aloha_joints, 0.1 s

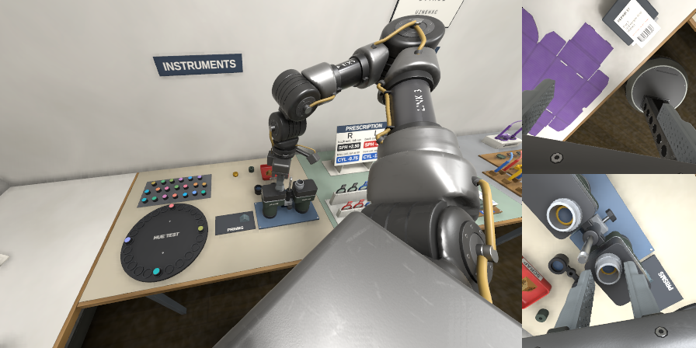R joints 130 54 -128 136 -71 13 -52, 383 -351 1042, 0 0 -100, -62 79 0, 33. L joints -3 142 2 102 -73 50 112, 371 529 1269, 0 0 -100, 0 -100 0, 110. Torso joints 764. Base. Head -39 44. Camera 114 -51 1464, 56 -45 -70, -63 -78 0
[-0.051, 2.480, 0.040, 1.776, -1.275, 0.873, 1.959, 1.00, 2.269, 0.937, -2.232, 2.366, -1.239, 0.227, -0.901, 0.30, 0.764, 0.000, 0.000, 0.000, -0.679, 0.769]

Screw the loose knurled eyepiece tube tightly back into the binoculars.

[-0.050, 2.480, 0.039, 1.776, -1.276, 0.873, 1.958, 1.00, 2.254, 0.940, -2.223, 2.369, -1.244, 0.217, -1.457, 0.30, 0.764, 0.000, 0.000, 0.000, -0.678, 0.769]
